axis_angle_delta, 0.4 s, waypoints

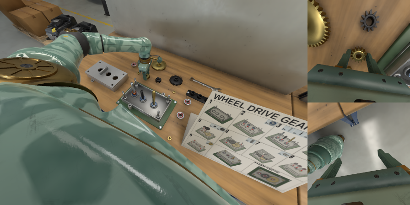R 120 -526 129, 0 -1 -100, 1 -100 1, 110. L 464 409 20, 0 0 -100, -92 -38 0, 47. Base. Head 40 60. Camera 106 43 538, 38 32 -87, 64 -77 0

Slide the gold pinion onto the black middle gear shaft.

right position: 0.0 0.0 0.0
left position: -1.5 -1.1 5.7; rotation: 0.24 -0.95 0.21 0.2; gripper: 3.7
base: 0.0 0.0 0.0
